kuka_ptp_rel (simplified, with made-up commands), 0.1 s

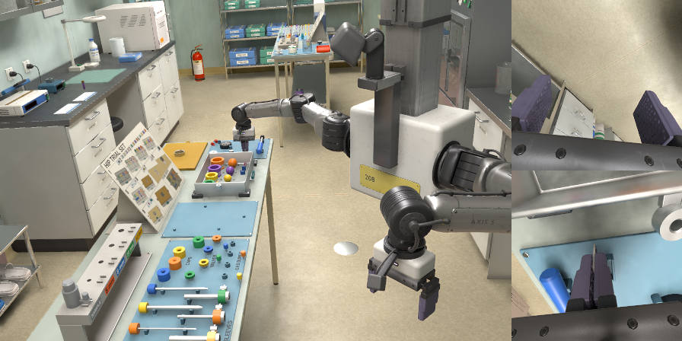R joints 96 122 -106 52 94 -79 -118, -54 -880 37, 0 0 -100, 74 -67 0, 1. L joints 116 57 -104 95 105 -96 37, 525 358 264, 0 0 -100, 0 -100 0, 94. Torso joints 294. Base. Camera 1147 779 864, -55 -73 -42, -77 63 -8

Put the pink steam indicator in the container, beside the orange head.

R: PTP_REL {A1 -1.19, A2 0.14, A3 1.63, A4 0.40, A5 0.03, A6 -0.83, A7 0.16}
R: GRIP(0.0)
L: PTP_REL {A1 -0.02, A2 0.00, A3 0.00, A4 0.05, A5 0.01, A6 0.03, A7 0.05}
